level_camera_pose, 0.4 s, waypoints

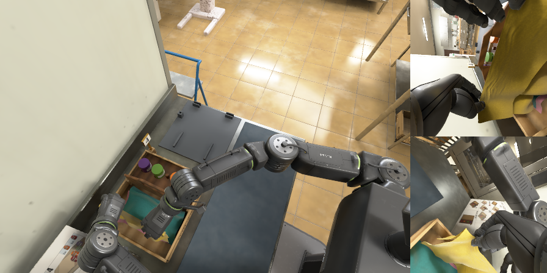R -177 685 95, -42 91 1, -47 -21 -86, 0, tips 13 36 105, 17 46 106, 4 44 108, -11 38 103, -23 40 92. L -325 688 166, -59 76 27, -38 4 -93, 0, tips 14 -37 102, 17 -48 105, 4 -48 104, -10 -43 102, -24 -45 92. Base. Camera 857, -3 85 52, 100 3 0
R456671274458591501453479414000t500500500i500500500m500500500r500500500l500500500 L419672292441576527462504407000t500500500i500500500m500500500r500500500l500500500 B500500500

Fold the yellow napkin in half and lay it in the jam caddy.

R458675279462592512452491413000t502521491i499485494m500492495 L421676297442575531463510408000t501490496i499510496m499502499r500499500
